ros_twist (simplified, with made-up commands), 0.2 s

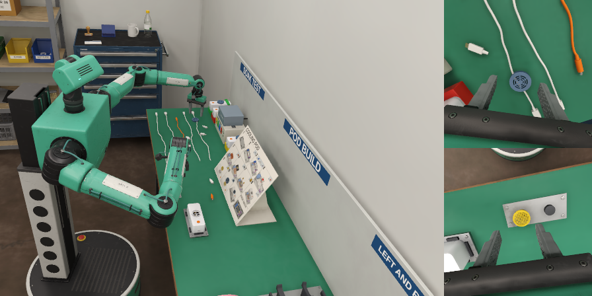R 476 40 70, 0 -1 -100, -24 97 -1, 55. L 512 765 65, 0 -1 -100, -93 36 0, 66. Base. Camera 588 -1340 1167, 5 84 -54, 100 1 10

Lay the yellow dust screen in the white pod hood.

right_twist: {linear: {x: 0.000, y: 0.000, z: 0.000}, angular: {x: 0.00, y: 0.00, z: 0.00}}
right_gripper: {position: 0.055}
left_twist: {linear: {x: -0.004, y: 0.083, z: -0.071}, angular: {x: 0.00, y: 0.01, z: -0.03}}
left_gripper: {position: 0.066}
cmd_vel: {linear: {x: 0.000, y: 0.000}, angular: {z: 0.00}}
